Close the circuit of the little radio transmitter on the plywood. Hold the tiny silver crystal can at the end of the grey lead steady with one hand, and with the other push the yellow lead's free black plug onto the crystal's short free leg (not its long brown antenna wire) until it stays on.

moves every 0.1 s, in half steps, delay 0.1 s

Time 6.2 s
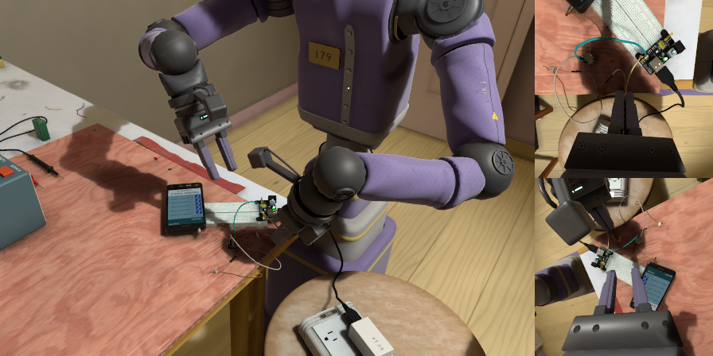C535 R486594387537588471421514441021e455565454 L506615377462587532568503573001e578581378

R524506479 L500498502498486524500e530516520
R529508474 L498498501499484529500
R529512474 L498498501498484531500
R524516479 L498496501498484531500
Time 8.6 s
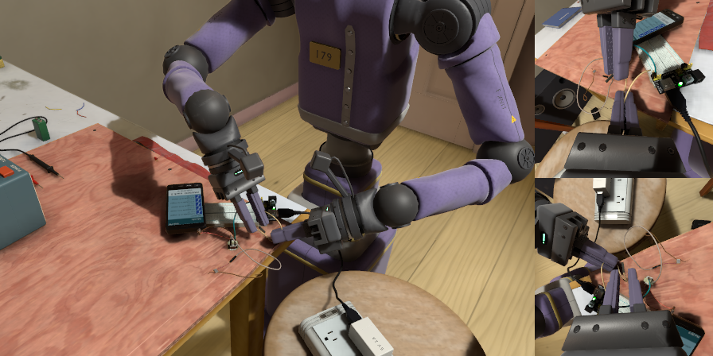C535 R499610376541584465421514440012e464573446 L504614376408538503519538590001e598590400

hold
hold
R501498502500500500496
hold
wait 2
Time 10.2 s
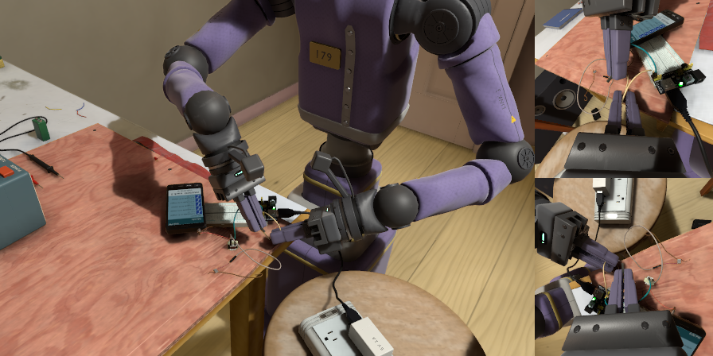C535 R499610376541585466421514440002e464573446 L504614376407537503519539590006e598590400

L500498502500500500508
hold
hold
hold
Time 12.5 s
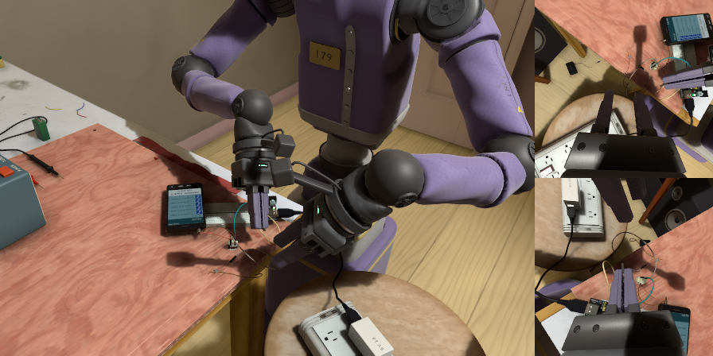C535 R499609375505570428415465460002e466582456 L503603356437577508508496600028e581578376

L471504491499478473500
L471504491499478473500
R500498502 L473504491501478473500
L473504491501476473507
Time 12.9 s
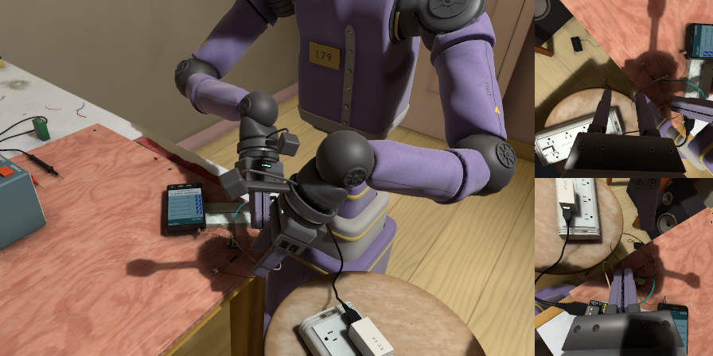C535 R499609375503568426415463462002e467583457 L497605353454589499490496599033e568575373

L473504493501476473500
L475506500500476475500
L480510514502476478500
L483514527505474481500
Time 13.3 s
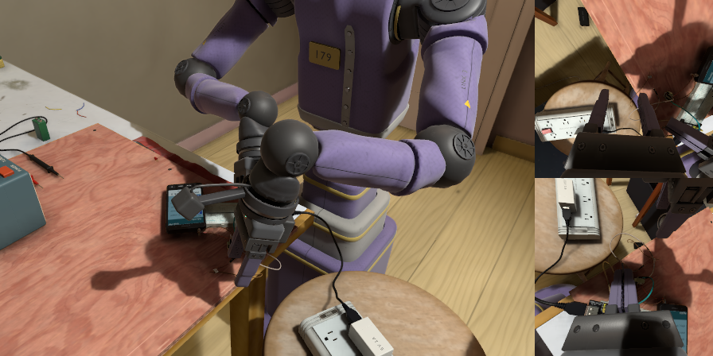C535 R499609375503568426415463462002e467583457 L491607352474596493471499596040e554572374

L485518535507472481500
L488522538508472484500
L490522541508472484500
L491516535506478485500
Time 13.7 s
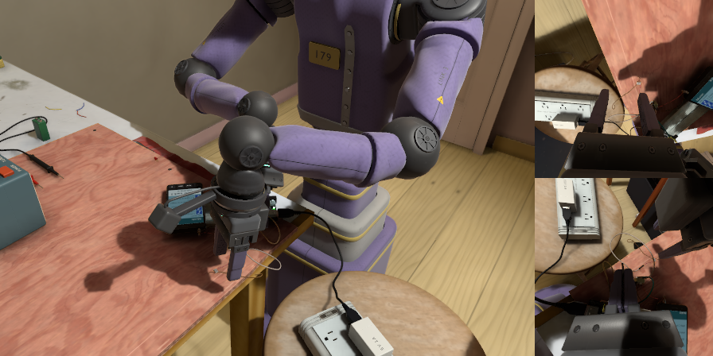C535 R499609375503568426415463462002e467583457 L487611359489599495452499587040e545572378

L494510523504486491500
L499506512503492497500
L500502506
hold
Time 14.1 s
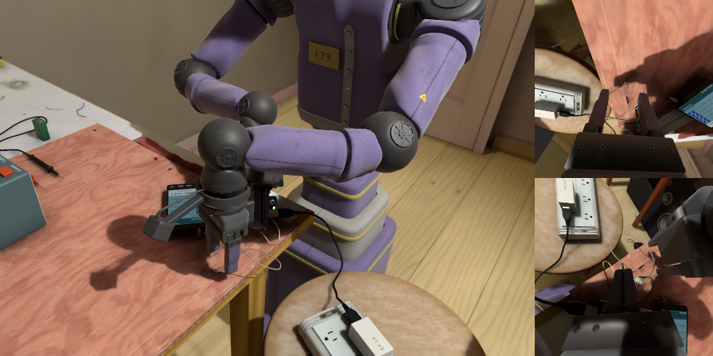C535 R499609375503568426415463462002e467583457 L486614363496600497443500582040e542572380

L503498503500500500500
hold
L502500500
L502504500500500498500
L501512502503500497500
L500518502503500497500
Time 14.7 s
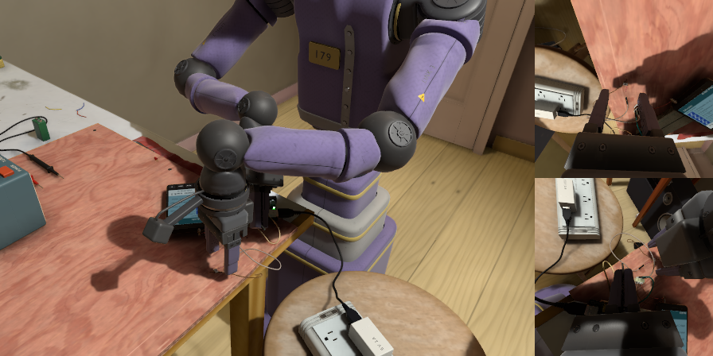C535 R499609375503568426415463462002e467583457 L486615363497600498443500582040e541572380

L501518502503500497500
L501512502503500497500e487486501
L501506502e488484499
Le492492500
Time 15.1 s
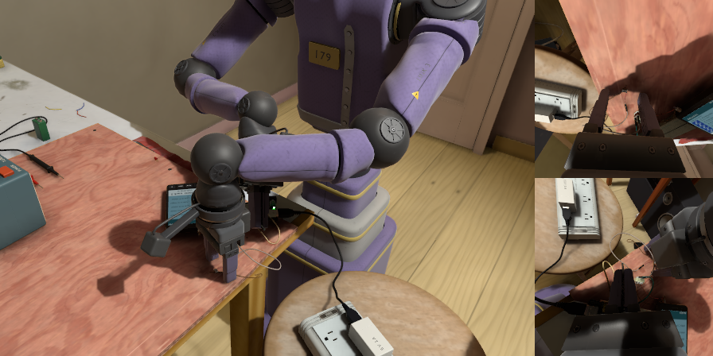C535 R499609375503568426415463462002e467583457 L485619363500600500443500582040e539570381

hold
hold
hold
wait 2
L505498503
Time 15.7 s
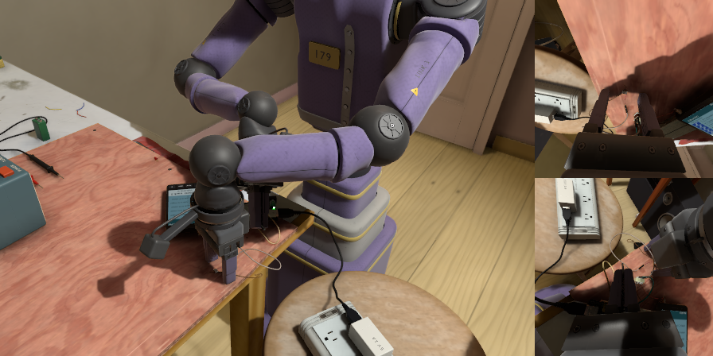C535 R499609375503568426415463462002e467583457 L485619363500600500443500582040e539570381

hold
hold
hold
L503498503500500500486
L503500503500500500480
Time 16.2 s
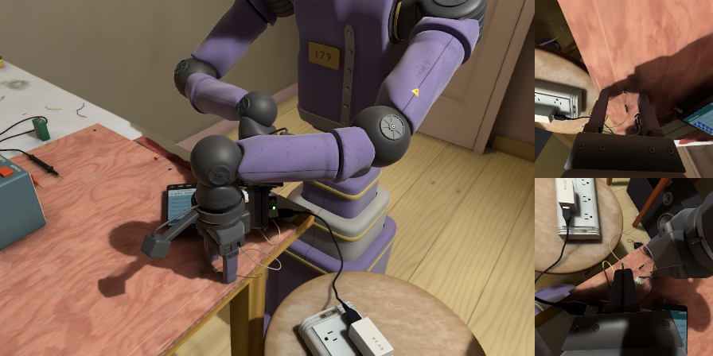C535 R499609375503568426415463462002e467583457 L485619363500600500443500582039e539570381

L502500500
hold
hold
hold
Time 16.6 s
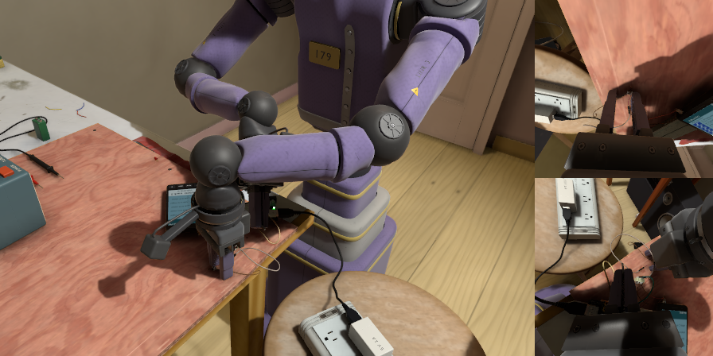C535 R499609376503568426415463462002e467583457 L485619363500600500443500582020e539570381

L501500502500500500492
hold
hold
hold
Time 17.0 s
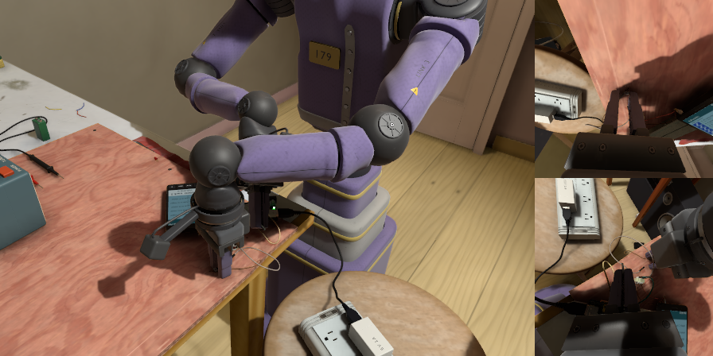C535 R499609375503568426415463462002e467583457 L485619363500600500443500582013e539570381

L503500503500500500495
hold
hold
hold
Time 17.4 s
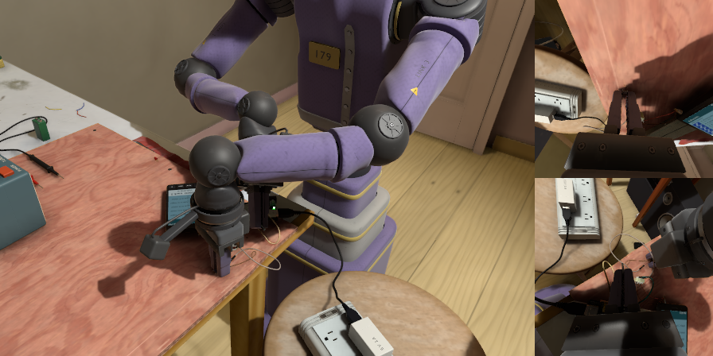C535 R499609375503568426415463462002e467583457 L485619363500600500443500582007e539570381

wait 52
L504496501500496502500
L506490500501492504500
L507482496504486509500
L508478494505482514500
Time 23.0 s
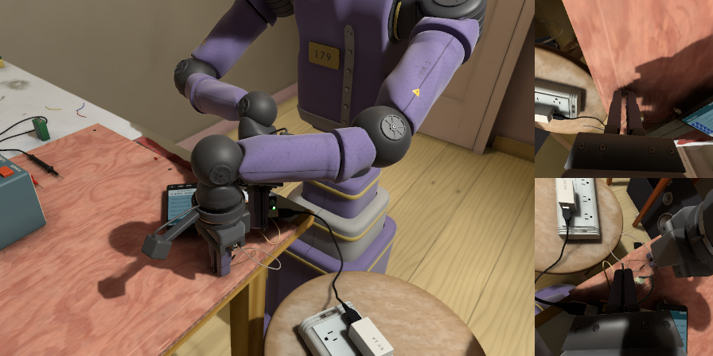C535 R499609375503568426415463462002e467583457 L486618363497600501439498579007e541571379

L507482496503484511500
L505488497502488507500
hold
hold
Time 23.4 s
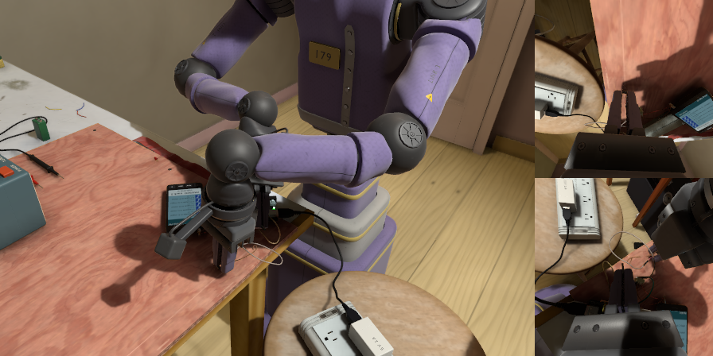C535 R499609375503568426415463462002e467583457 L486615361490599503431491572007e545571378

hold
L503498503502496500500
L504496501506490501500
L504498501510482502500
L506498500514474503500
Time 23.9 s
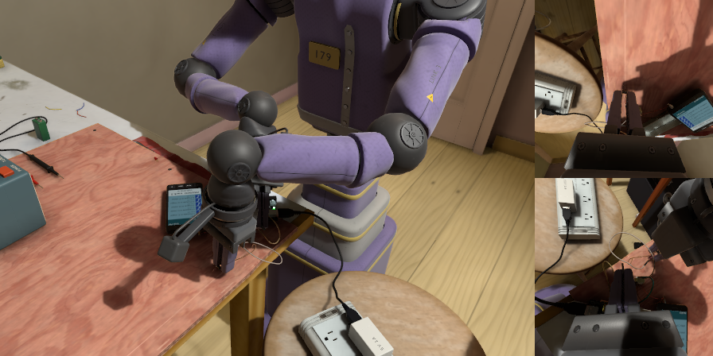C535 R499609375503568426415463462002e467583457 L486614361489599505428489568007e545571378

L506498500516472502500
L506498500518470502500
L506496501517468504500
L508496500516468504500
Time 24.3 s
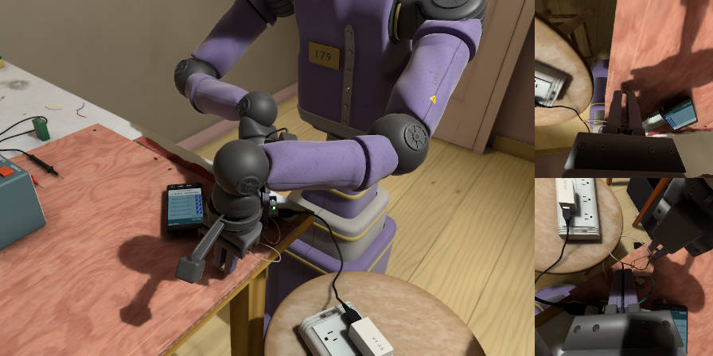C535 R499609375503568426415463462002e467583457 L487614360485598515415479548007e546572378

L506496500516470502500
L506498501518470502500
L506498501518470502500
L506498500518470502500
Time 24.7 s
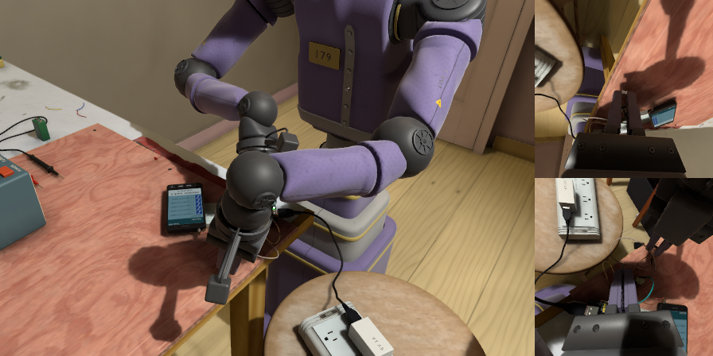C535 R499609375503568426415463462002e467583457 L488614360478595524407473523007e548573377

L506498500516470504500
L508496502516470504500
L508496502518470502500
L506498500518468502500
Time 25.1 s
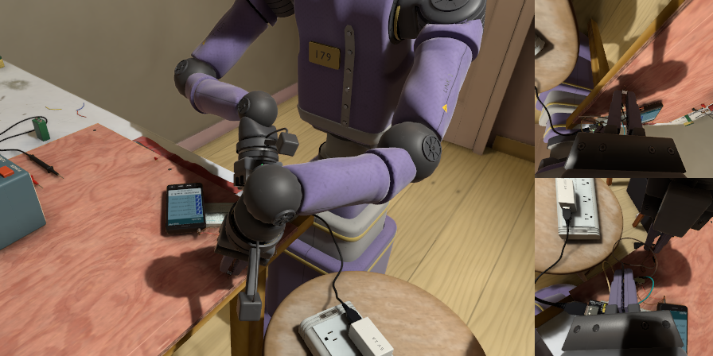C535 R499609375503568426415463462002e467583457 L489614359470591530405469497007e551575377

L506498500516468502500
L506496500516470504500
L506498501517470504500
L504498501518470502500
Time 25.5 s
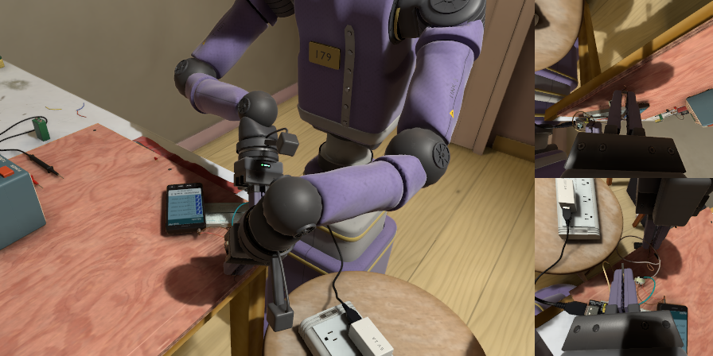C535 R499609375503568426415463462002e467583457 L490614359460585533410469470007e554578378

L504498501520472501500
L503498503522474502500e496506507
L503498505525476500500
L502498507525476498500
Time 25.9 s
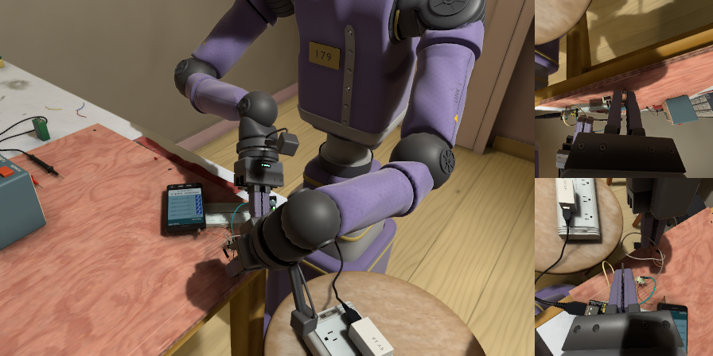C535 R499609375503568426415463462002e467583457 L491614358452579537419475447007e555580379

L503498505525476498500
L501498504527478499500
L501500504527478499500
L501498504525476498500
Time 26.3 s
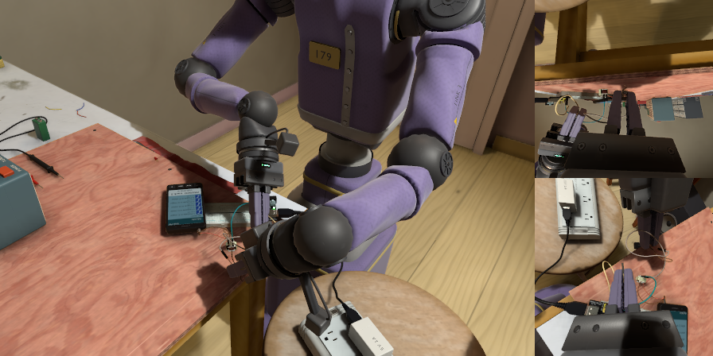C535 R499609375503568426415463462002e467583457 L491614359445571544430490430007e555580380

R501498502500502500500 L503498505525476498500
R501498502500504498500 L503498505527478501500
R501500502504508493500 L503498505527478499500
R499500504507512489500 L501498504527478499500
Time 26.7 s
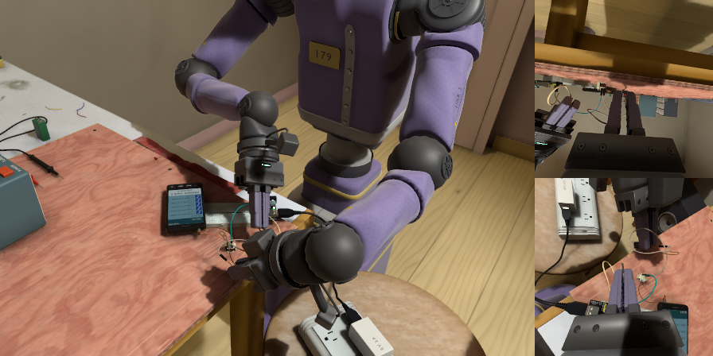C535 R499609375503568427414465464002e467583456 L491614359438562547443506418007e556582381

R499500504508516485500 L500498506527476499500
R501500504509520482500 L502500507525476498500
R501500504509522480500 L503498505525478500500
R501500504511522480500 L503498505527478501500
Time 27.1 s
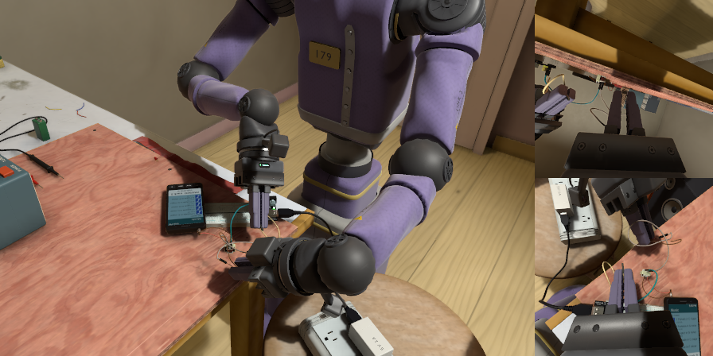C535 R499610376502573431406478474002e469584455 L491614359430553547459524412007e558584383

R500498506511522480500 L502498507527476499500
R500498506509522480500 L502496509527476499500
R501500504509522480500 L501496511525476500500
R501500504511522480500 L503496511524476502500
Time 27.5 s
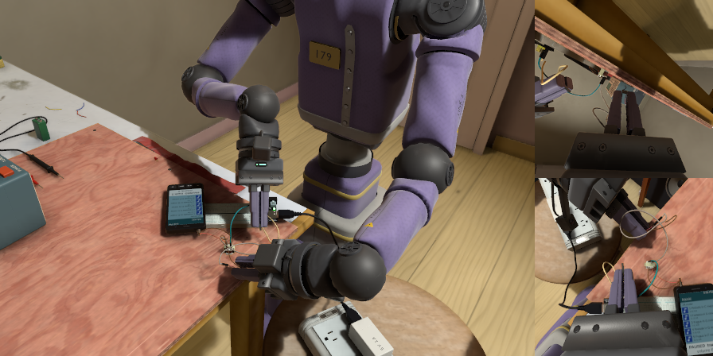C535 R499610377503578437401495489002e471586454 L491614360422544544475543413007e561588387

R501500504511522480500 L503494511526476503500e504520526
R501500504509522482500 L503494511527476501500
R500498506509522482500 L503496511525476500500
R500500506511522480500 L503494511525476500500
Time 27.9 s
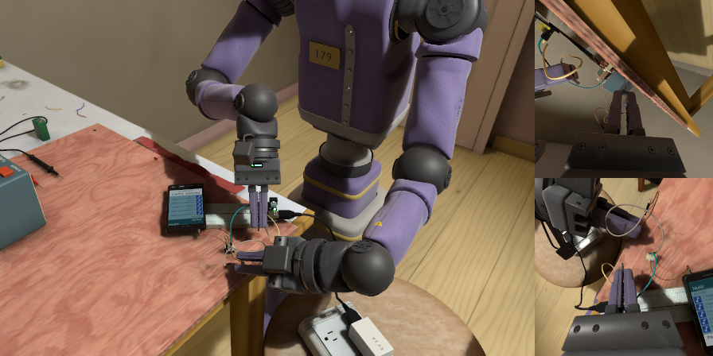C535 R499610377505582443401510507002e474587453 L492613362414536536491560420007e563593394

R499500504511522480500 L503492511524476502500
R501500504509520480500 L503490511524474504500
R501500504509520480500 L505488514522474503500
R499498504509520482500 L505488514520476503500
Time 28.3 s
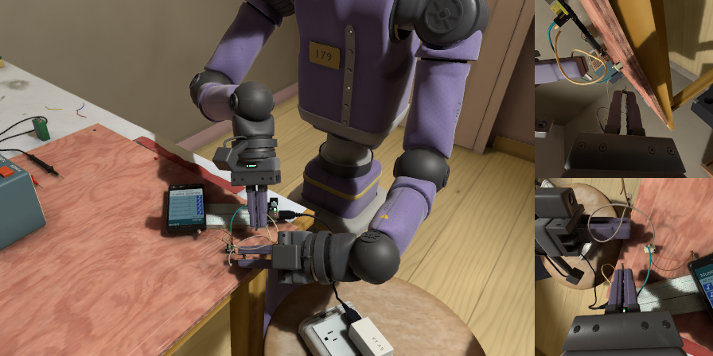C535 R499610378509585449406524524002e475588452 L493612364407528525504574432007e566598402

R501498504507514489500 L504492509512484503500
L501496504
hold
hold
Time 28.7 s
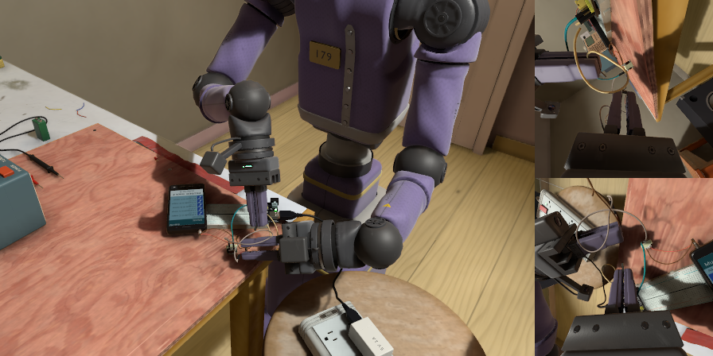C535 R499610378511587451410530533002e476588451 L493610365405525518510578439007e567599405

hold
hold
L500498502
hold
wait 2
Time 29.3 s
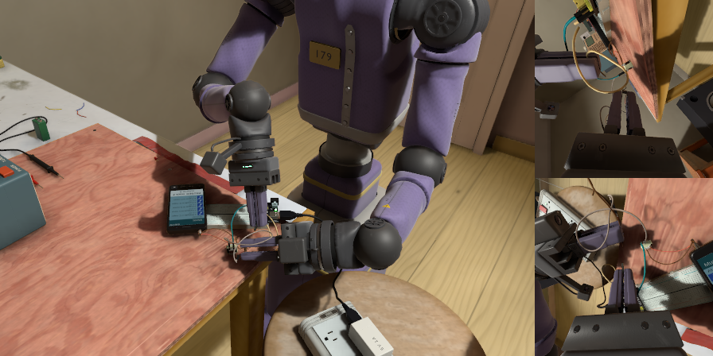C535 R499610378511587451410529532002e476588451 L493610365405525518509578439007e567599405

R500500502501506494500 L502494507508490500500
R500500502505512489500 L503488511516480502500
R500498500504508491500 L504488509516480504500
R499498498503504497500 L502492507510488502500
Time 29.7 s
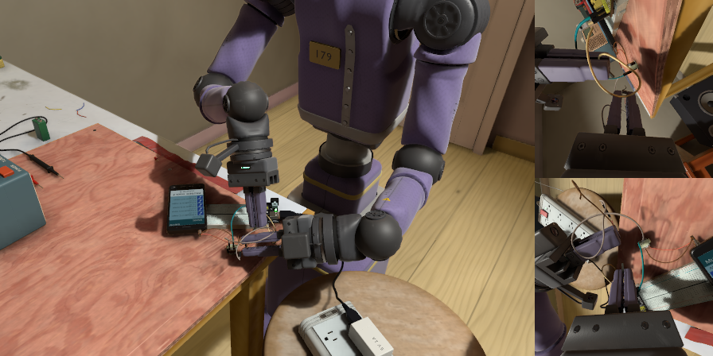C535 R499611378513587453414533538002e477588451 L494609366403523509515584447007e568600411

R499500498 L501496502504494501500
R500500498
L501498502
hold
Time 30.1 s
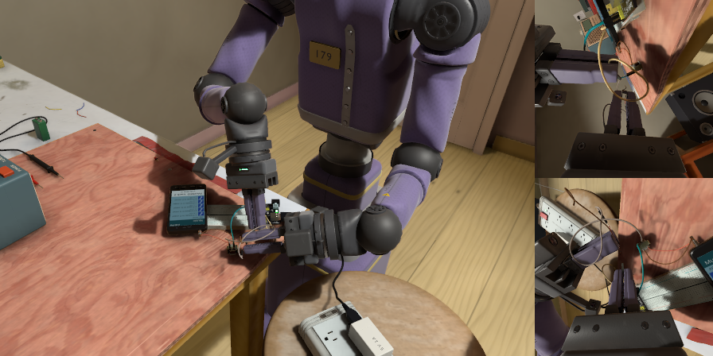C535 R499611377513588453414533539002e477588450 L494609367403522507516585449007e568601412

hold
hold
R499498498500496498500
R497498495500494498500
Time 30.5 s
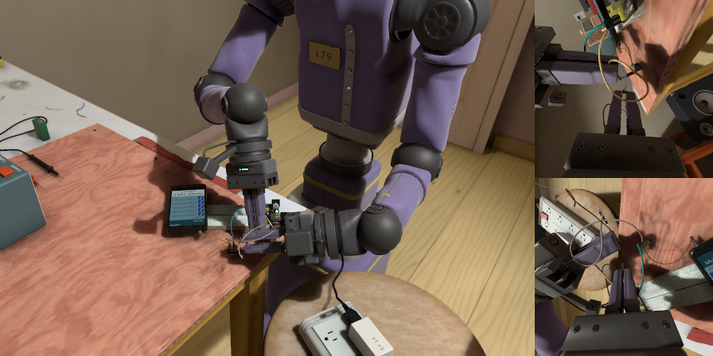C535 R498611377514588454414534538002e477588450 L494609367403522507516585449007e568601412

R497498495
R499498496
R500498498
hold
